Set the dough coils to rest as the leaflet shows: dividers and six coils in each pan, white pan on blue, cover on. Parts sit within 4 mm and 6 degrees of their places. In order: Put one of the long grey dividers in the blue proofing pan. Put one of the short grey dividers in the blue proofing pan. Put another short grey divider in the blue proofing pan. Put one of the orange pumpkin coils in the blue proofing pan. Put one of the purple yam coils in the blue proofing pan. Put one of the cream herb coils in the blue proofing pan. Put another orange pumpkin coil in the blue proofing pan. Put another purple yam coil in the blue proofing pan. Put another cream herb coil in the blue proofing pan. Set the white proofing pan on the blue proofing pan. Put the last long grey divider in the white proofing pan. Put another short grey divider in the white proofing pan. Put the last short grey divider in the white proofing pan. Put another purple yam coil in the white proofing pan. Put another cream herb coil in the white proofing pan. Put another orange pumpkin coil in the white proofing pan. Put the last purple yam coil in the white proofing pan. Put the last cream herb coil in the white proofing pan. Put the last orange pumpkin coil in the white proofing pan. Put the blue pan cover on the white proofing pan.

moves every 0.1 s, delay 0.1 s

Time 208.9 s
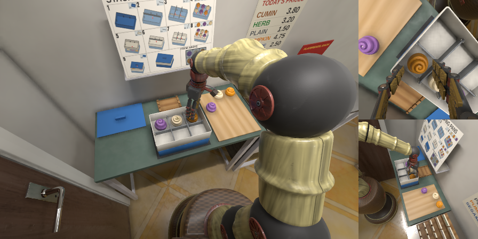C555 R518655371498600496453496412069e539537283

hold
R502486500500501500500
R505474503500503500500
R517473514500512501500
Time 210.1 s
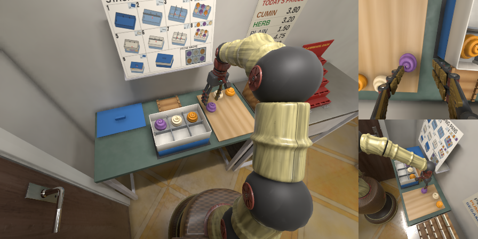C555 R545663396494600496408493461069e547546303

R514520510501509500500
R507509504501505499500
hold
R500499499
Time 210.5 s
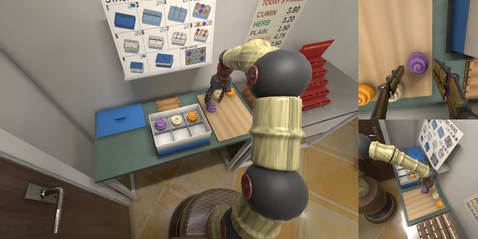C555 R549671400493600497404493472069e550551309

hold
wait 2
R500499499
R500499500
hold
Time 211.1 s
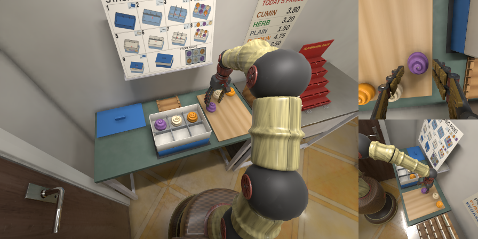C555 R549671401494600498404493472069e549551310

hold
hold
R500506498500500501500
R500514498
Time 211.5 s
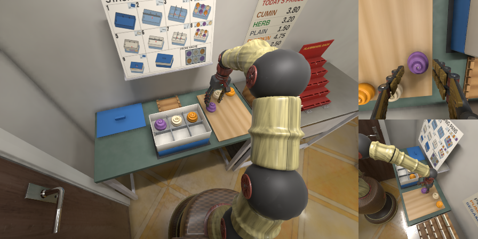C555 R549671401494600498404493472069e549551310

R500517499
R500513499
R500507498
hold
